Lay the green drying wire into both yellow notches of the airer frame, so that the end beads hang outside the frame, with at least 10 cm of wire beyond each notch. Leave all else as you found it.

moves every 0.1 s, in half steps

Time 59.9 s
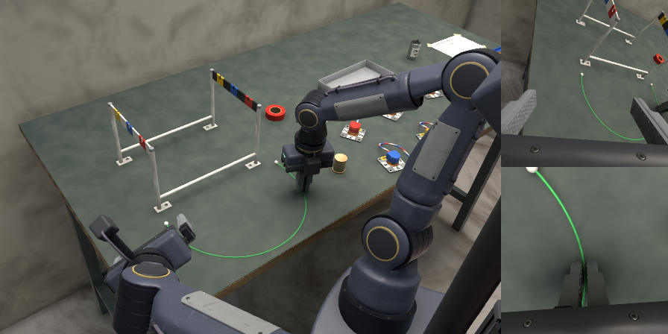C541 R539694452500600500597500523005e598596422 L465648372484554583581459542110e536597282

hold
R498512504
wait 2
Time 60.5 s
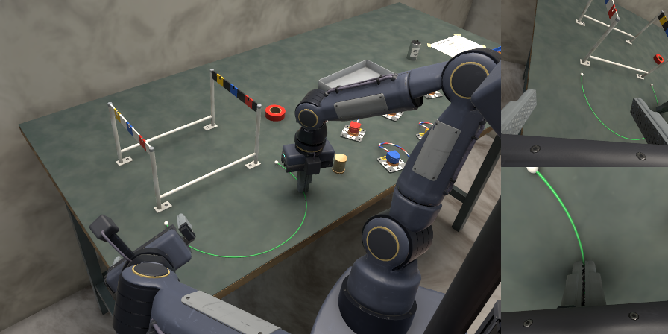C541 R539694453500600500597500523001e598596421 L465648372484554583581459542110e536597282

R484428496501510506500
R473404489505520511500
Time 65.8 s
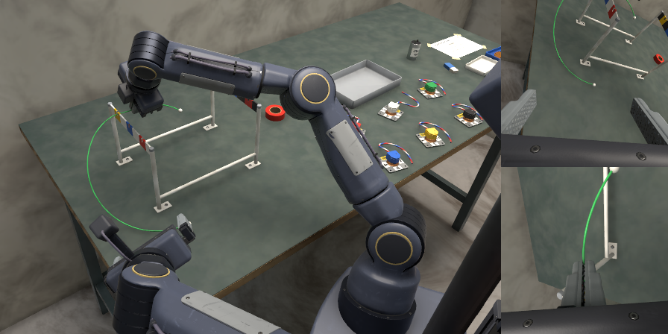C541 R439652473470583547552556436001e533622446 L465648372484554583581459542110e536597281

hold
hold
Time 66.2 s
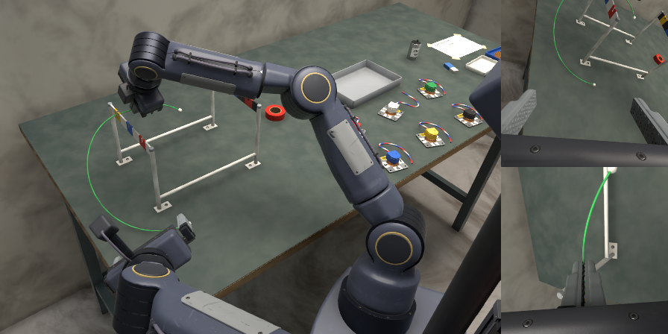C541 R439652473470583547552556436001e533622447 L465648372484554583581459542110e536597281

R533490528505500493500
R552474540507500489500
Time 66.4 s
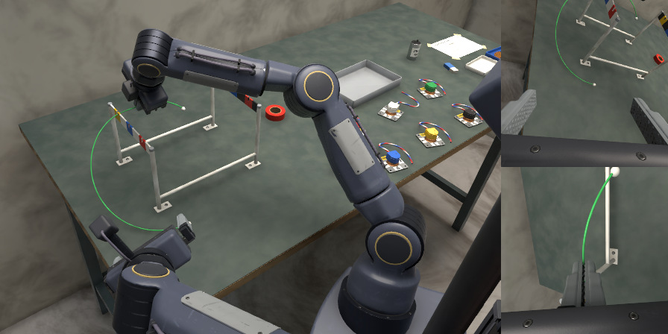C541 R441651474471583548553556436001e535621447 L465648372484554583581459542110e536597281

R565460548510500487500
R573446552512500485500
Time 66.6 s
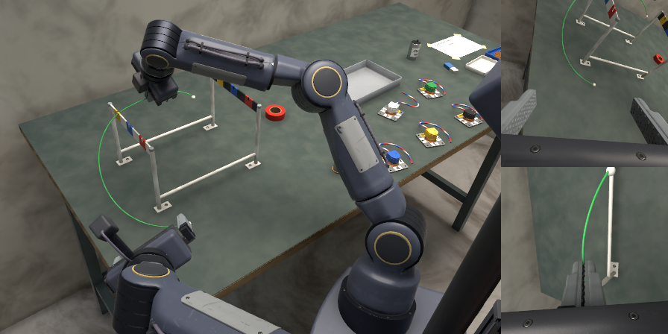C541 R449646480476582552556555439001e539618448 L465648372484554583581459542110e536597281

R574440555514500485500
R576448557512500487500
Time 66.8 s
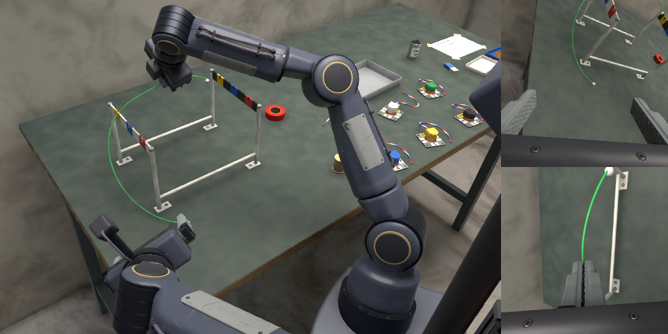C541 R458640485480580556559556442001e544615448 L465648372484554583581459542110e536597281

R580466557
R580490559500500500500e576478519
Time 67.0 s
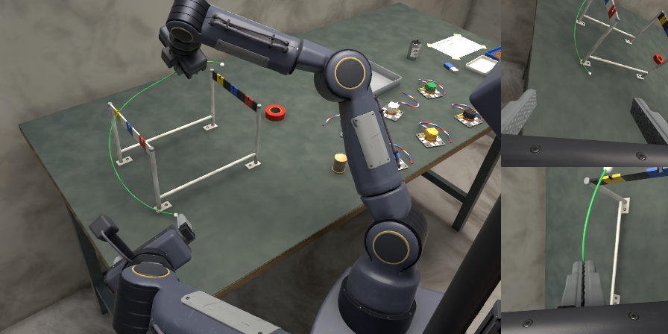C541 R464636489482580558561555443001e550612449 L465648372484554583581459542110e536597281

R580510559494500503500e586482520
R572526556491500507500
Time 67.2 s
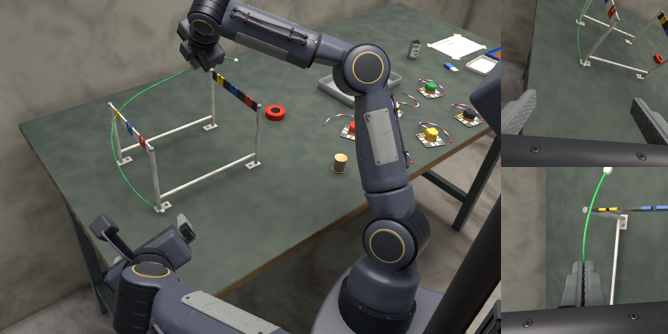C541 R475636497481580556560555442001e560610451 L465648372484554583581459542110e536597281

R567532552489500511500
R554534542488500513500
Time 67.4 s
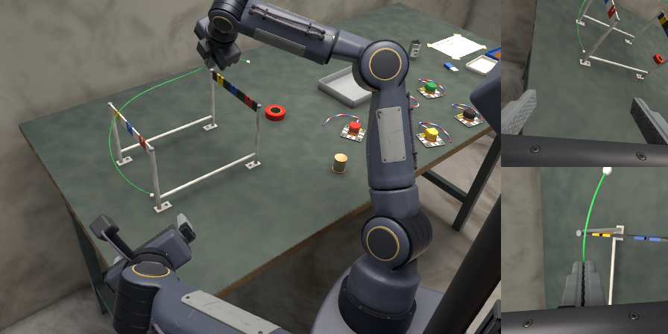C541 R482639502478581554558555440001e568608451 L465648372484554583581459542110e536597281

R548534538487502513500
R541532533487502513500
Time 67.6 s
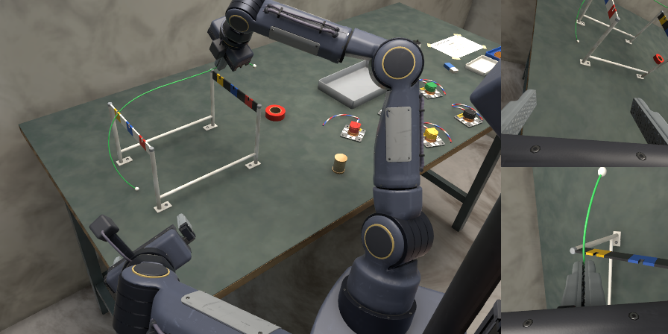C541 R486641505475582551556556438001e575607450 L465648372484554583581459542110e536597281

R537530530489500511500
R529528527491500509500
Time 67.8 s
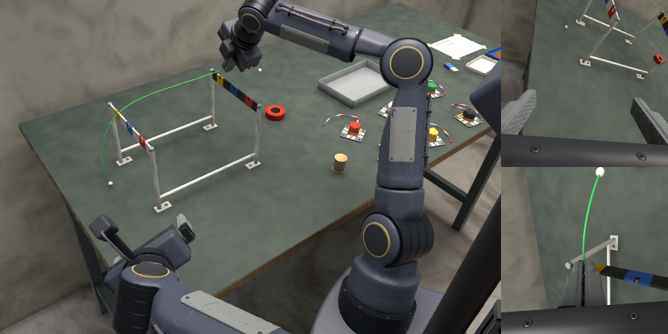C541 R491644509471583547553555435001e579606449 L465648372484554583581459542110e536597282

R520522520493500507500
R511514511496500504500
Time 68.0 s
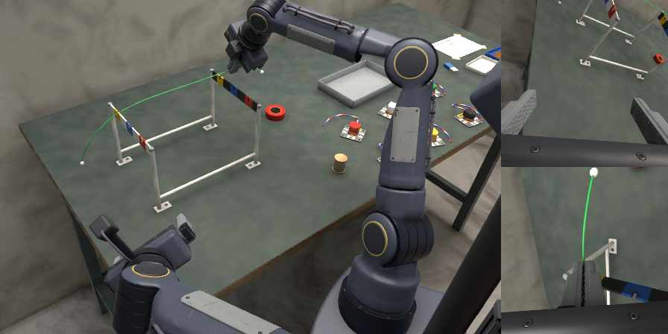C541 R494647511468584544551555433001e581605448 L465648372484554583581459542110e536597282

hold
hold
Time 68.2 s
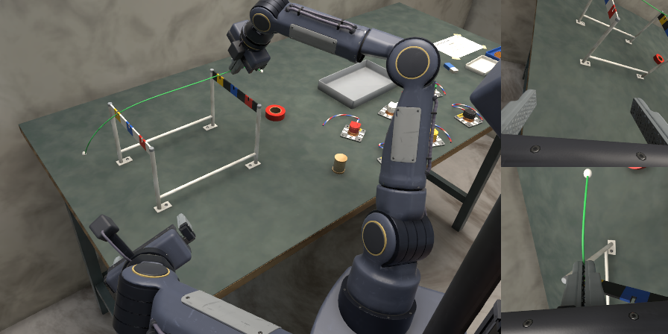C541 R495647512467584544551555433001e581605448 L465648372484554583581459542110e536597282

hold
hold
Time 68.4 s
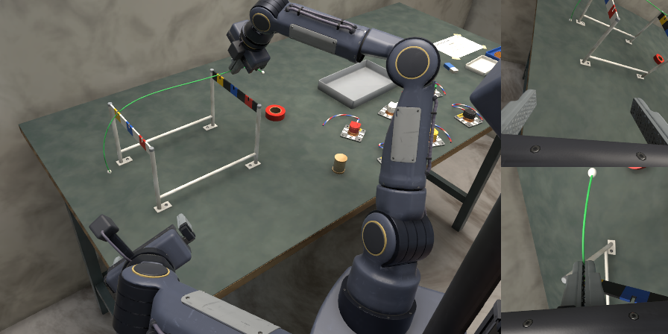C541 R495647512467584544551555433001e581605448 L465648372484554583581459542110e536597281

hold
R498506504
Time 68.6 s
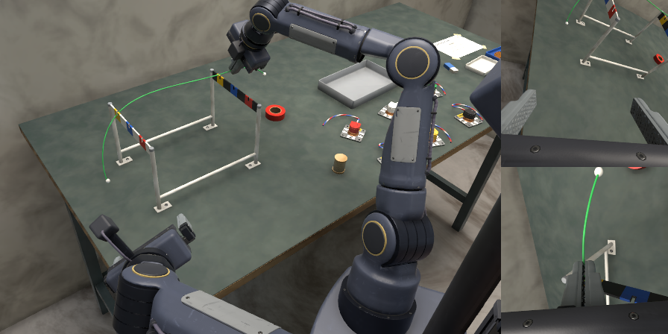C541 R495647512467584544551554433001e581605448 L465648372484554583581459542110e536597281

R497510506
R495518511
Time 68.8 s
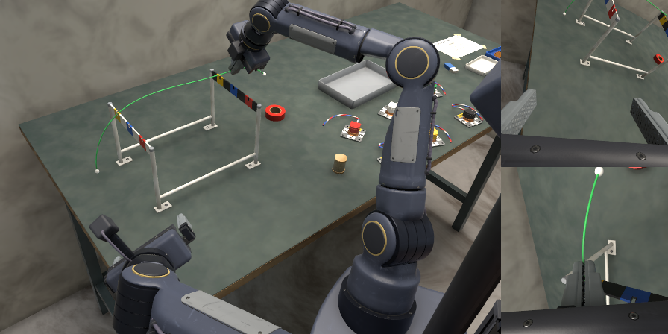C541 R495648512467584544551555433001e581605448 L465648372484554583581459542110e536597281

R490524515498500502500
R493524511495500506500
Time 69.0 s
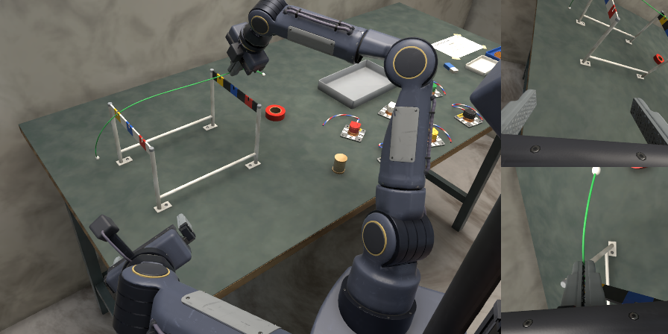C541 R494650513467584543550554433001e580606450 L465648372484554583581459542110e536597281

R498520504493500509500
R500516500493500511500
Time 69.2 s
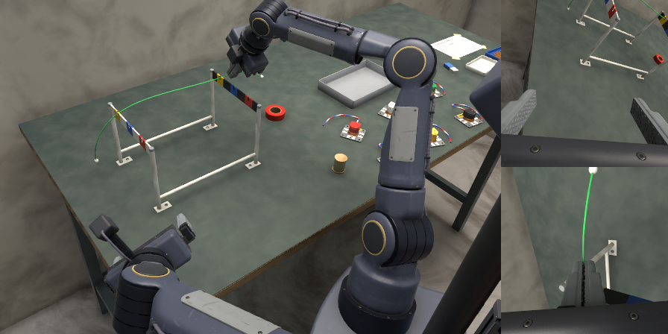C541 R494652513464584541549554432001e581606450 L465648372484554583581459542110e536597281

R498514500491500511500
R496516500486494517500
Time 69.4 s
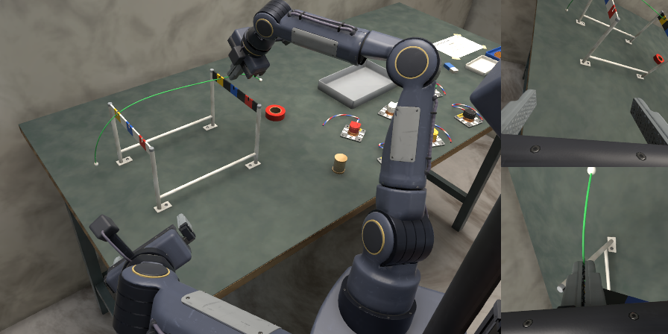C541 R494653513461583539546554430001e582606449 L465648372484554583581459542110e536597281

R496514500481490522500e523506507
R496514500479488524500
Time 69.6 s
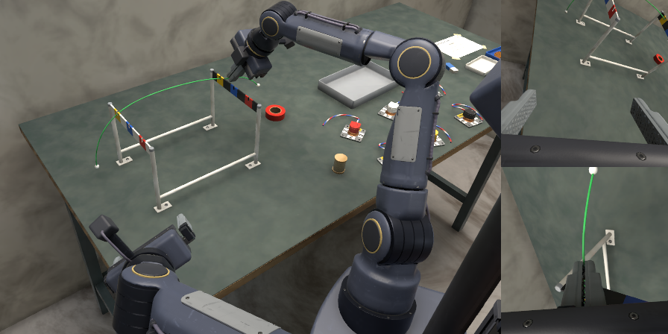C541 R493654513453582532544553428001e585607450 L465648372484554583581459542110e536597281

R494514499477488526500
R494514499477488526500
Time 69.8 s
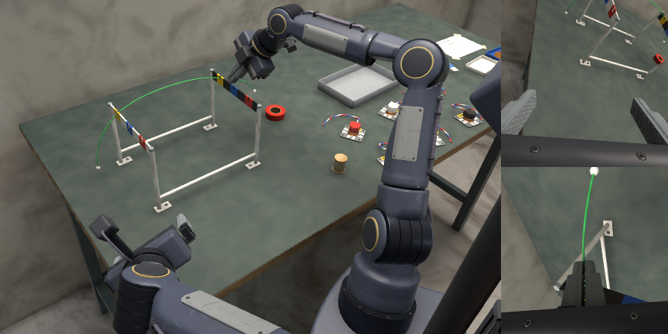C541 R493655512444580523543551426001e587608452 L465648372484554583581459542110e536597281

R496512502479488522500
R496508502486492515500
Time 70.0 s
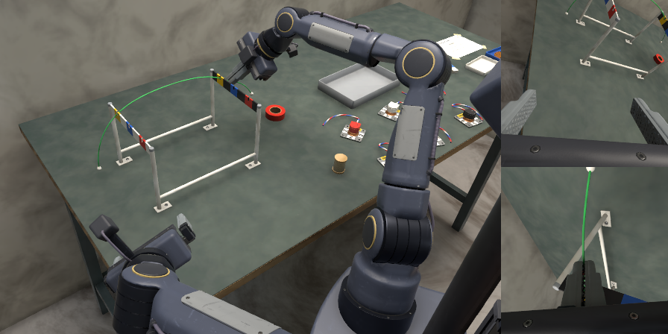C541 R492656512437576514542549424001e589610454 L465648372484554583581459542110e536597281

hold
hold
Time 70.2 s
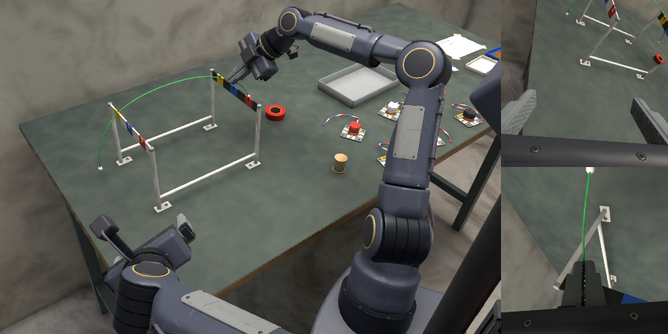C541 R492656512434574512541549423001e590611455 L465648372484554583581459542110e536597281

hold
hold
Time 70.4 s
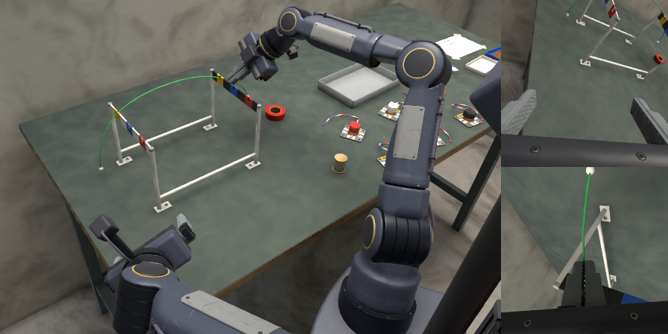C541 R492656512434574512541549423001e590611455 L465648372484554583581459542110e536597281

hold
hold
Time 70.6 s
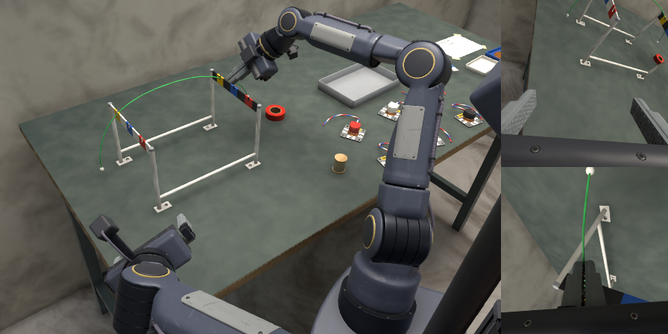C541 R492656512434575512541549423001e590611455 L465648372484554583581459542110e536597281

R500506502500500500540
hold
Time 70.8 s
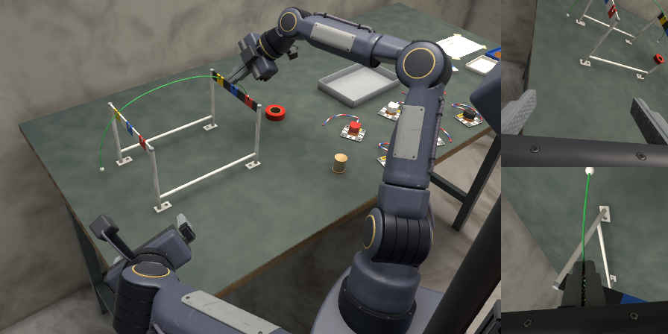C541 R492656512434574512541549423001e590611455 L465648372484554583581459542110e536597281

R498504504
R498504504
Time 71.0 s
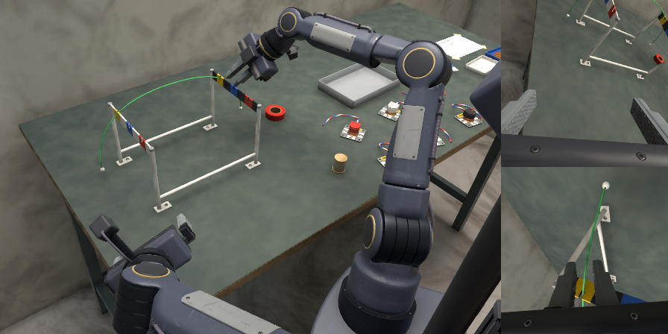C541 R492656512434574512541549423025e590611455 L465648372484554583581459542110e536597281

hold
hold
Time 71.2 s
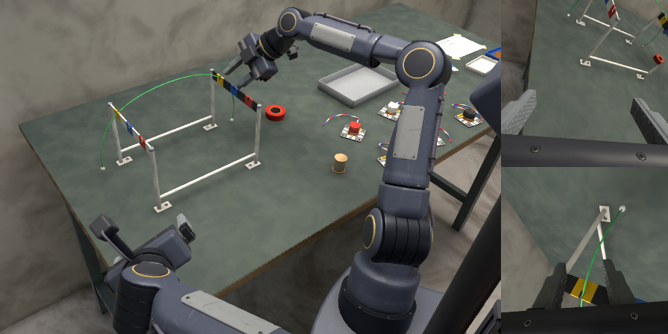C541 R492656512434574512541549423041e590611455 L465648372484554583581459542110e536597281

hold
hold
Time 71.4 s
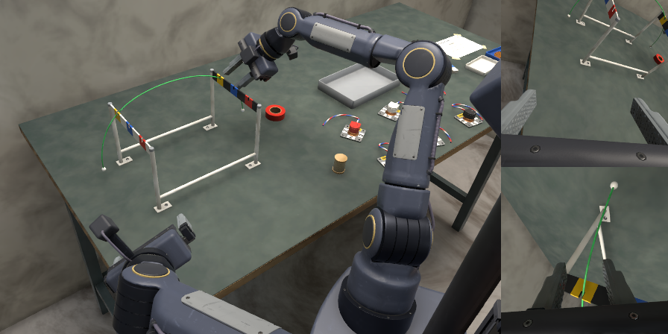C541 R492656512434574512541549423041e590611455 L465648372484554583581459542110e536597281

R506494499500500498504
R528472487
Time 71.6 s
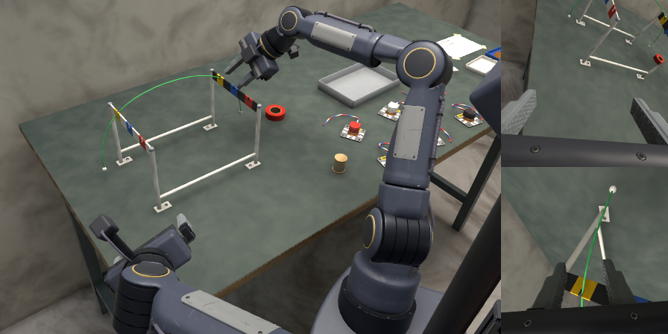C541 R493655511435575512542548423041e590610454 L465648372484554583581459542110e536597281

R543454475
R550448469
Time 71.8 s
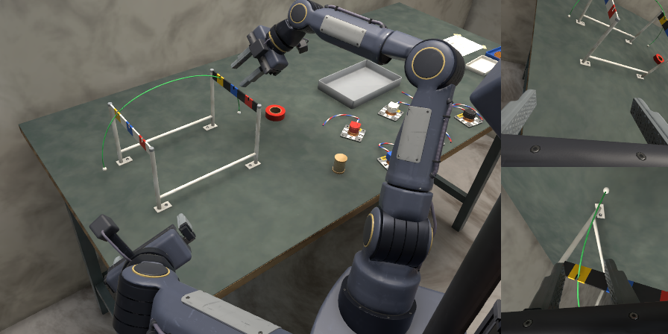C541 R499648508435575512541549423045e592606448 L465648372484554583581459542110e536597281

R548450469
R550448471
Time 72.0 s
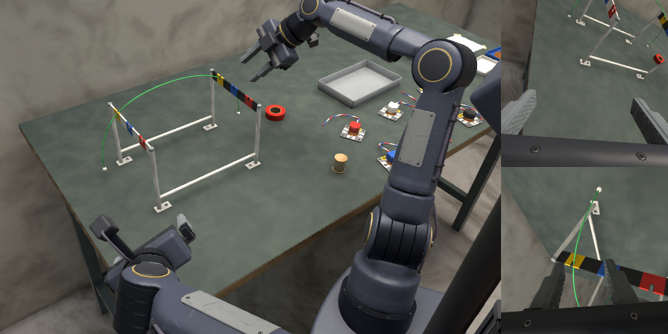C541 R504643504435575512541549423045e592601439 L465648372484554583581459542110e536597281

R539458476498498500500
R521478488
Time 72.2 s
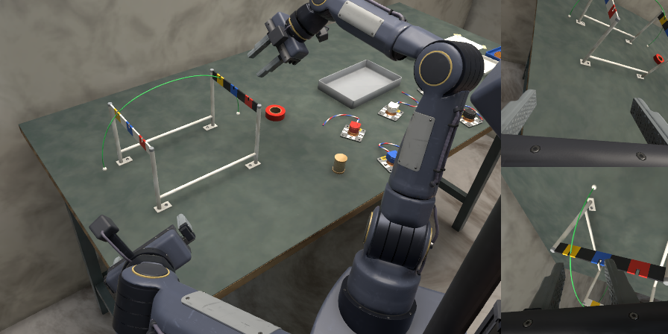C541 R508638502435575512542549423045e590598432 L465648372484554583581459542110e536597282

hold
hold
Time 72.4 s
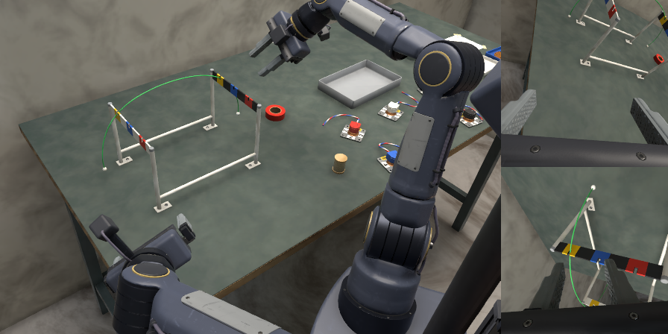C541 R509638502435575511542548423045e590598431 L465648372484554583581459542110e536597282

R498504502
hold
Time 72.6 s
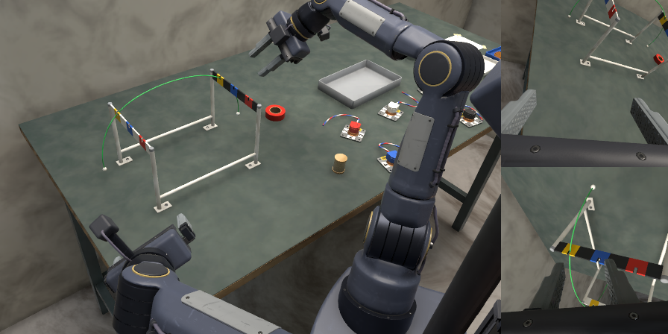C541 R509638502435575511542548423045e590598431 L465648372484554583581459542110e536597282

hold
hold
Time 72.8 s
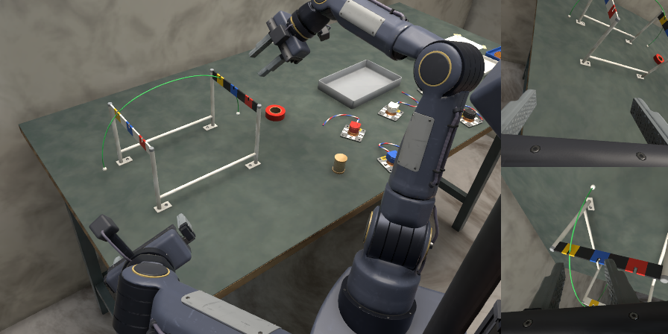C541 R509638502435575511542548423045e590598431 L465648372484554583581459542110e536597282

hold
hold
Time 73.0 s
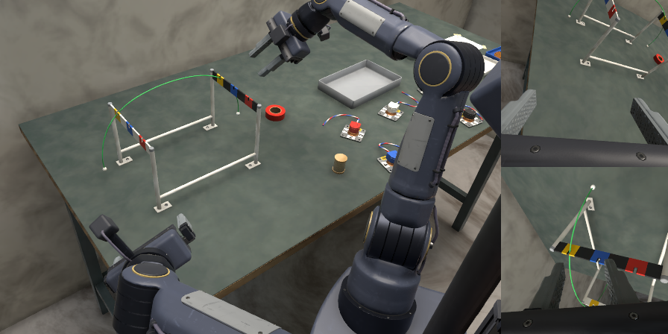C541 R509638502435575511542548423045e590598431 L465648372484554583581459542110e536597282

done
